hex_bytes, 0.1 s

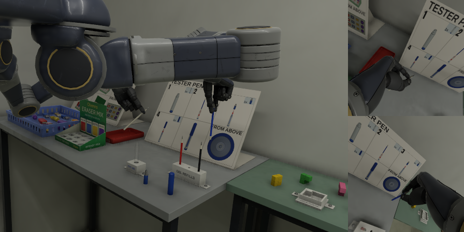R 139 171 934, 8 99 9, 65 -12 75, 0, tips 16 39 125, 16 55 126, 6 45 65, -10 42 57, -22 42 52. L -105 237 1127, 66 68 -32, -3 -41 -91, 0, tips 15 -38 124, 16 -54 125, 6 -45 64, -10 -42 57, -21 -41 52. Base. Camera 1248, 2 22 98, 100 -8 0

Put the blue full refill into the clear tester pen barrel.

800800800800800800FF38008008008008008008008008008008008008008008007C975B7D8859758771FFF800800800800800800800800800800800800800800800800800800
